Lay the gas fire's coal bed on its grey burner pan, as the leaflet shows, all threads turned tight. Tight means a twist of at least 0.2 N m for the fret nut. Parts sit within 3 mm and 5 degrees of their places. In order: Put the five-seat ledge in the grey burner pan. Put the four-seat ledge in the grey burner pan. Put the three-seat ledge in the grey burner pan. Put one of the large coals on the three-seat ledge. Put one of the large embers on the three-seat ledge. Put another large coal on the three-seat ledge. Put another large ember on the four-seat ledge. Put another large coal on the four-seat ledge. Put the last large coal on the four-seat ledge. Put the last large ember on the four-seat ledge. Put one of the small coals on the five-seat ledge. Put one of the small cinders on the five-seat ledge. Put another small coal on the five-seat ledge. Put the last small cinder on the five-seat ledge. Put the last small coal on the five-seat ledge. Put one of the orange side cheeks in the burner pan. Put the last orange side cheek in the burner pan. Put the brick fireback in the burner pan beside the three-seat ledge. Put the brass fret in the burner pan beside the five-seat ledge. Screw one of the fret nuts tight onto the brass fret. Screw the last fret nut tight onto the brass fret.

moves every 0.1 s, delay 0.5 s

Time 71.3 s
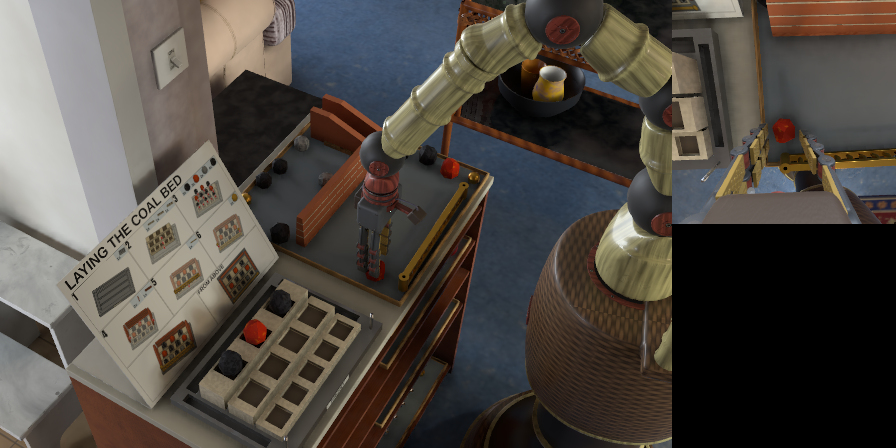C547 R522829527500600500550500587050e585675515

R501499501500500500460
R501499501500500500460
R501499501500500500460
hold
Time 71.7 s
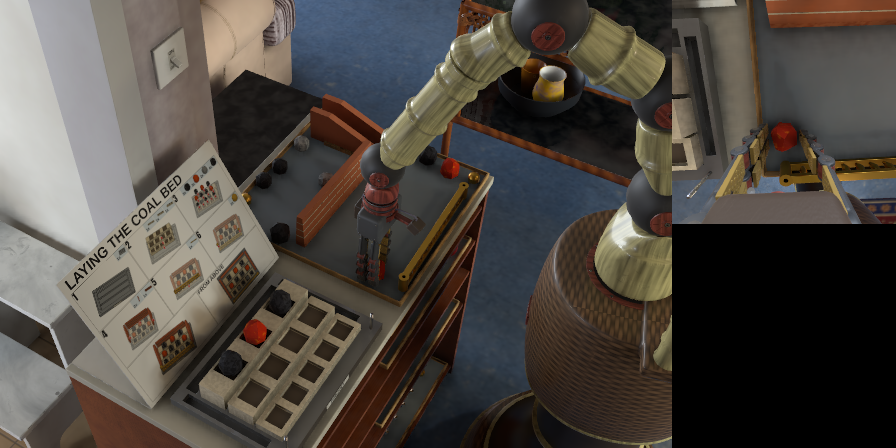C547 R522834527499600500550500586050e581678516

R501498500499500500460
R501498500499500500460
R501498501500500500490
R501499501500500500490
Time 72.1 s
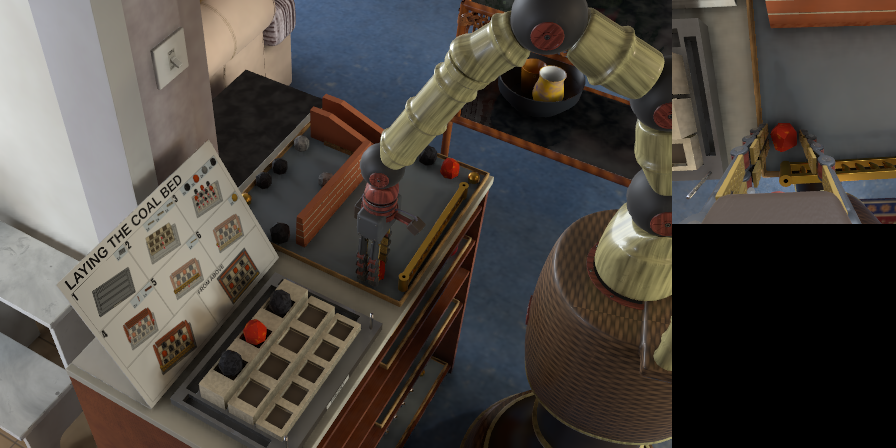C547 R522834527499600500550500587049e580678516

R501496500500500500490
R499485498
R494472493
R485465483
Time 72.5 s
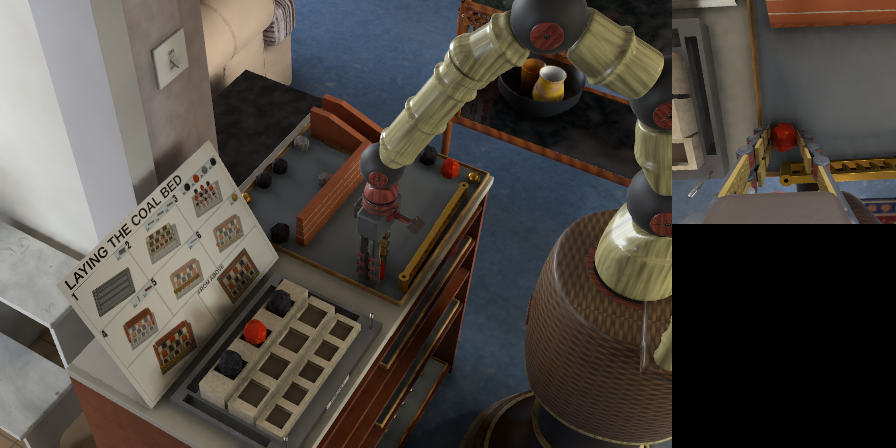C547 R522834527499600499550501587040e580678516

R477467474
R469473467
R465480464
R465486462
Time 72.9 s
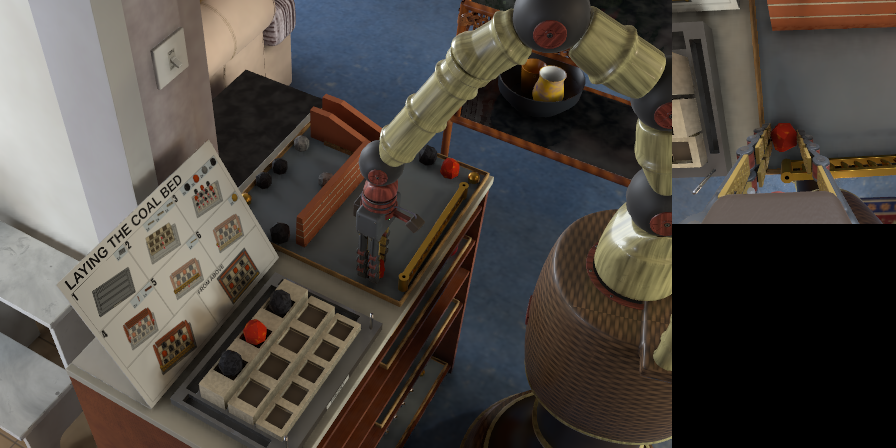C547 R521831526499600500550501586040e581677516

R465490462
R465496462
R467503464
R476513473
